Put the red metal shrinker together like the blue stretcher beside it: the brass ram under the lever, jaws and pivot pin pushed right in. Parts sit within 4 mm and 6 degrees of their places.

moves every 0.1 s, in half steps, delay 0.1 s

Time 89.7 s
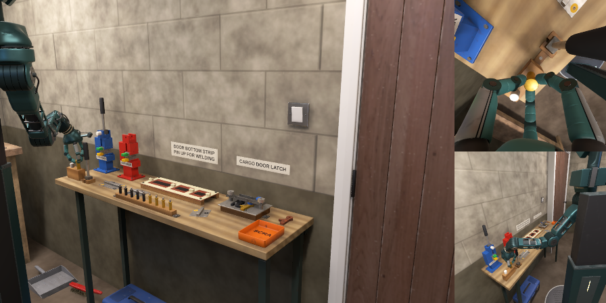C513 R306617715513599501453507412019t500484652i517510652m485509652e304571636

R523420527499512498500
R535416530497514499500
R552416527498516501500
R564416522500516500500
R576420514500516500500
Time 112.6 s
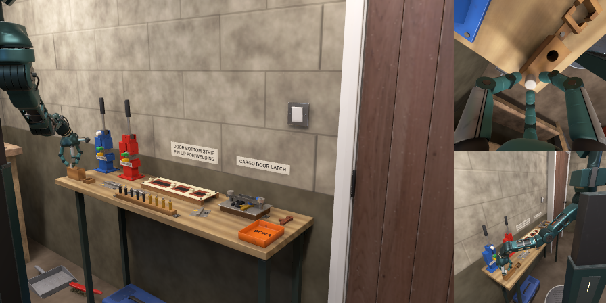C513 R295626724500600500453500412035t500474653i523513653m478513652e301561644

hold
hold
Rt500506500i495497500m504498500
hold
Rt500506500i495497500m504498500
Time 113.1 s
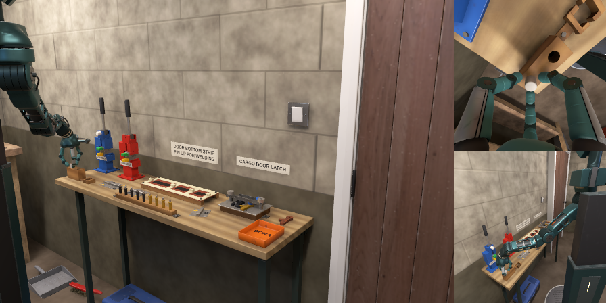C513 R295627724500600501453500412028t500478653i520511653m480512653e301561644

Rt500506500i495497500m504497500
Rt500506500i495497500m504497500
Rt500506500i495497500m504497500
Rt500502499i498499499m501499499
Rt500510494i487492492m513493493
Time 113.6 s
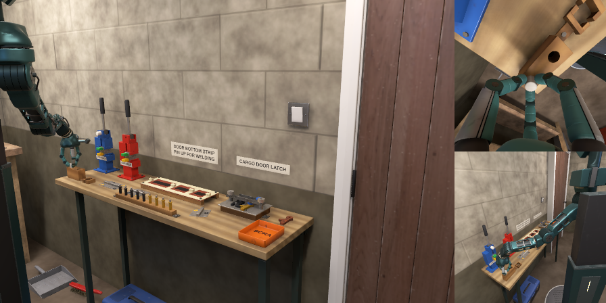C513 R295626724500600501453500412018t500484654i515509654m483510653e301561644

Rt500520489i475486483m525486484
Rt500526484i468482475m532482476
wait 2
R500492500t500524485
R500484500
R499470498
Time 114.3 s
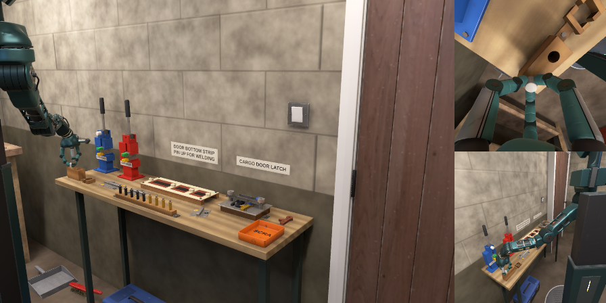C513 R295626724500600501453501412014t500487652i514508652m485509652e301562644

R499458498
R500448500500502500500
R504446498501504502500
R507452497503508503500
R513464494506516504500
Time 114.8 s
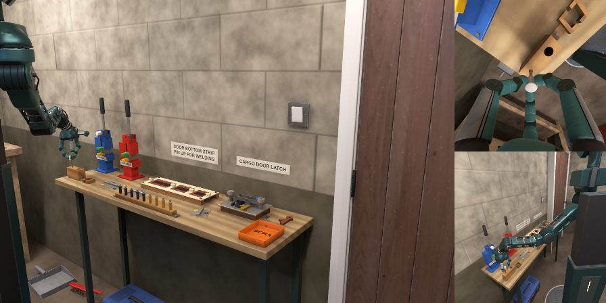C513 R295614724499600502451501413014t500487652i514508652m485509652e302563643

R518478492511524506500
R521486488515528509500
R525492487517532510500
R526492489519534509500
R526494489519532509500
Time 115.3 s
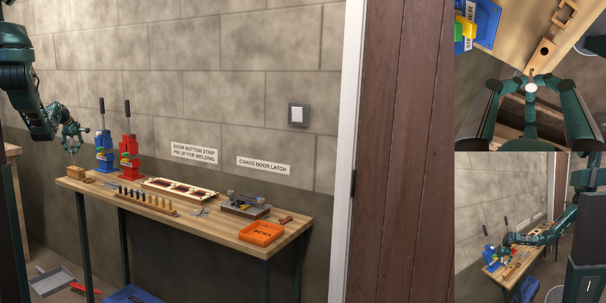C513 R300609722494599515432507427014t500487652i514508652m485509652e304570637

R526494489520532511500
R526496489520532511500
R526494489520532511500i469483476
R526494489522530510500
R527494486522530510500i469483476
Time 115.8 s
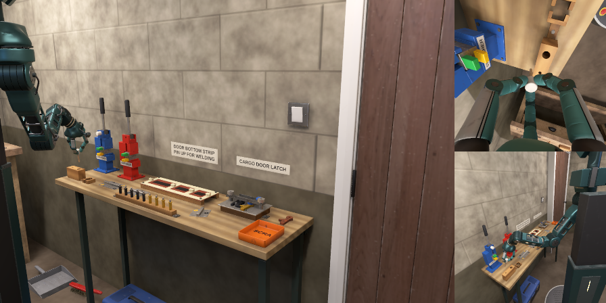C513 R306607719492593535413511452014t500487652i514508652m485509652e307578628

R527496486522530510500i469484476
R527494488522530510500i469484476
R526494489522528510500i469484476
R526494489525528511500i469484476
R527496486525528511500i469484477m532483476
